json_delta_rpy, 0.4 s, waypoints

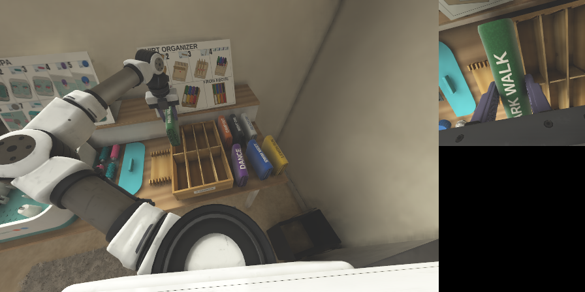R 745 174 225, 1 -1 -100, 17 -98 1, 39. Base. Camera 245 -5 643, 62 -4 -78, -7 -100 0

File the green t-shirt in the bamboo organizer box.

{"arm": {"position": {"x": -0.4, "y": 0.4, "z": -64.5}, "grip": 0.24}, "base": {"forward": 0.0, "left": 0.2, "turn_left": 0.0}}
